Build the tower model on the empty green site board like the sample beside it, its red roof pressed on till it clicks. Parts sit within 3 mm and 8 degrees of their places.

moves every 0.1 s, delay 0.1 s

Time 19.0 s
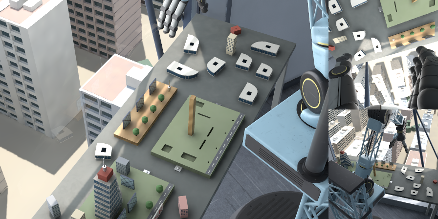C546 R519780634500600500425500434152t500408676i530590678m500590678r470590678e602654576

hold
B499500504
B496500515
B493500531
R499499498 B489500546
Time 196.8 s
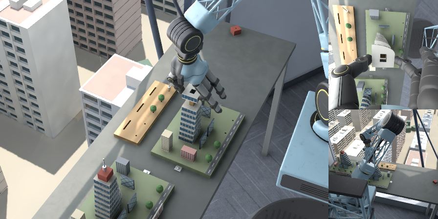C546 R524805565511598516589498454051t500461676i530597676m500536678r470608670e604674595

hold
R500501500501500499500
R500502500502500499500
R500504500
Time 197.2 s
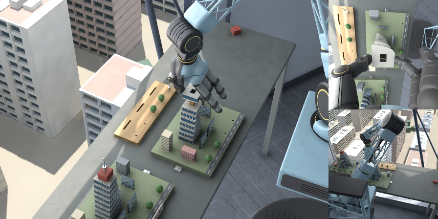C546 R524806566512598516589497454051t500461676i530597676m500536678r470608670e603674595

R500506499
R500506500
R500504500
hold
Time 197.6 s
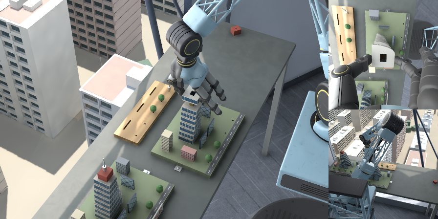C546 R524808565512598517589497454051t500461676i530597676m500536678r470608670e601675595

hold
R500500500
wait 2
R500503500
R500506500
R500512500
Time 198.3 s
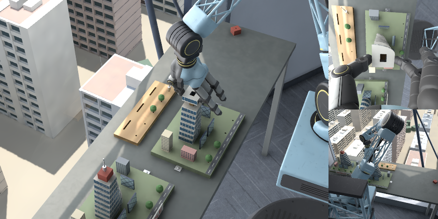C546 R524809565512598517589497454051t500461676i530597676m500536678r470608670e600676596

R500516500t500506499m500491498
R500515500t500502500m500497500
R500510500500501501500t500499500m500501500
hold
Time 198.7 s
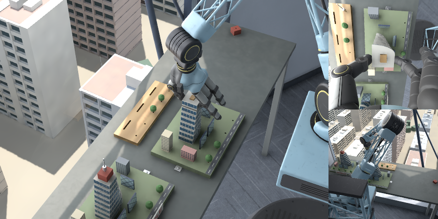C546 R524814565512598517589497454052t500461676i530597676m500536678r470608670e598678597

Rt500499500m500501500
Rt500499500
Rt500497500m500503500
Rt500493500i500509495m500507500r500505496
Rt500494500i500516491m500506500r500509494
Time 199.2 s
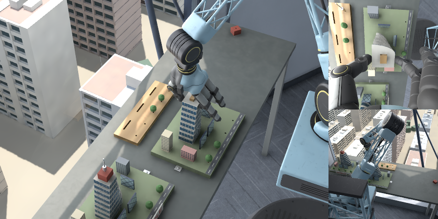C546 R524815565511598517588498453056t500459676i530597676m500538678r470608670e597678597

Rt500496500i500520487r500509493
R500499500i500517488r500511491
R500495500i500510492r500509493
R500487500i500509492
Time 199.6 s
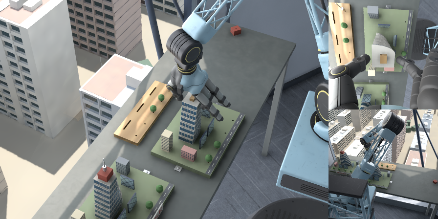C546 R524815565511598517588498453067t500454676i530616665m500544678r470618663e597678597

R501476503i500505496r500503497e516490495
R504469509i500504496e524488495
R509475524i500503497r500501499
R514487538t500502500m500498500
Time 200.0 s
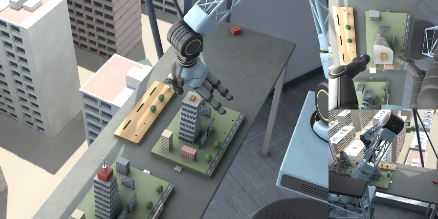C546 R524807567511598517588498453067t500454676i530623659m500544678r470624658e603674595

R517496549t500505500m500495500
R519499552e533504512
R520500553t500505500m500495500
R520500554t500505500m500495500
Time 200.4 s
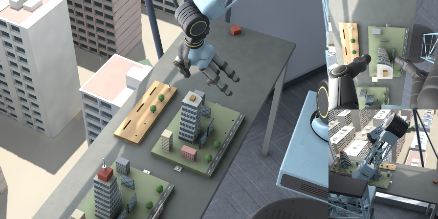C546 R532803587511598517588498453059t500458676i530625657m500540678r470625657e620674599

R519500554t500502500i500499501r500499501
R519500553t500505499i500495504m500492498r500495504e527508510
R520500554500503500500t500502500i500501500m500499500r500500499e526509511
R520500554500507500500t500503500i500501500m500496500r500501500e523509510
